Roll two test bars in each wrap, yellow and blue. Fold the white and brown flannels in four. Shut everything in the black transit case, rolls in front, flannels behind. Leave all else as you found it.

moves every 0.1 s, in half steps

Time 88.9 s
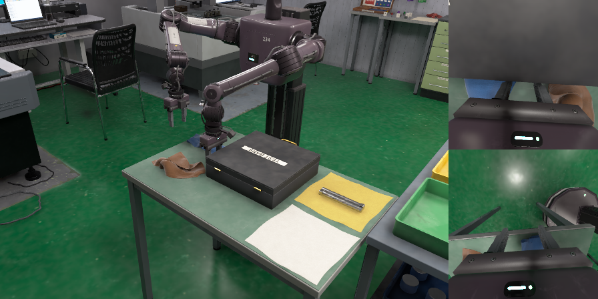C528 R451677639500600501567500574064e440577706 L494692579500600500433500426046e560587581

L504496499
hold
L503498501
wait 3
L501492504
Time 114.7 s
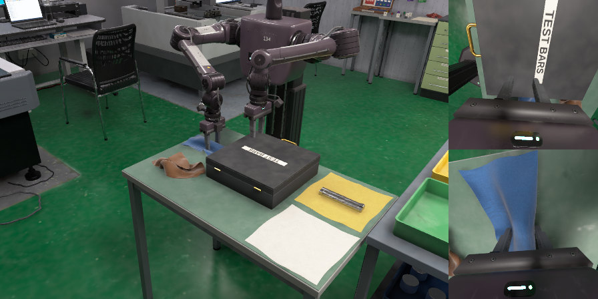C528 R491693615500600500570500572044e457588670 L536660580500600500433500426040e606569576

hold
R501498502500500500495
hold
hold
hold
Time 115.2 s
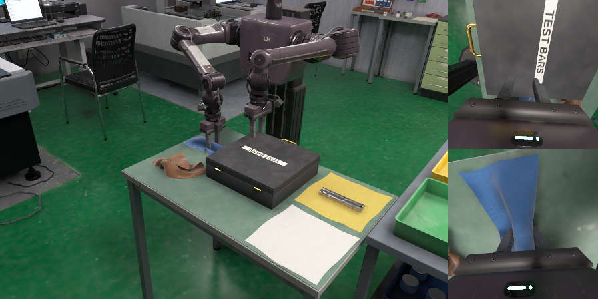C528 R491693615500600500570500572040e457588670 L536660580500600500433500426040e606569576

R499498504500500500495
hold
R501498504500500500495
hold
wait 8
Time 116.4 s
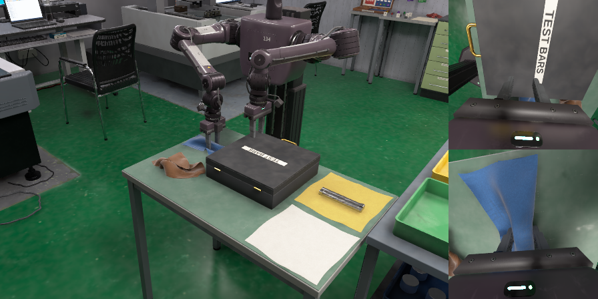C528 R492693615500600500570500572039e457588670 L536660580500600500433500426040e606569576

R501492502
R501482504
R499476504500500500504
R499472503
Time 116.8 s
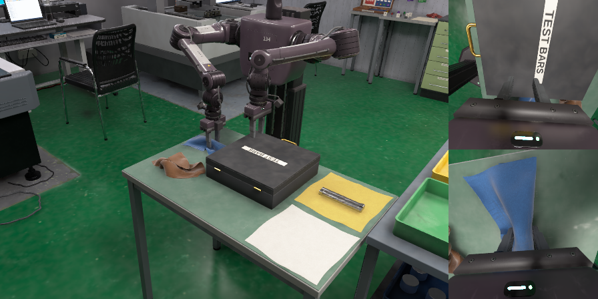C528 R492690615500600500570500572037e457587671 L536660580500600500433500426040e606569576

R501472504500500500504
R501474504500500500504
R501476502
R501482504
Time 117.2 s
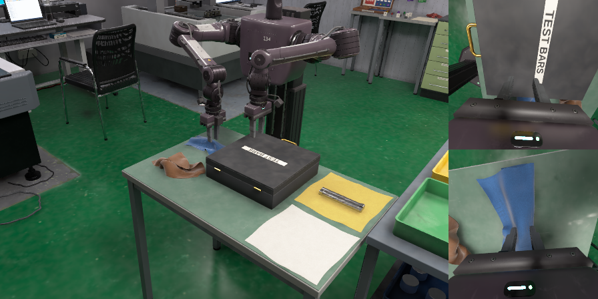C528 R492685615500600500570500572027e456584672 L536660580500600500433500426040e606569576

hold
hold
R499500503500500500513
R498502501500500500527
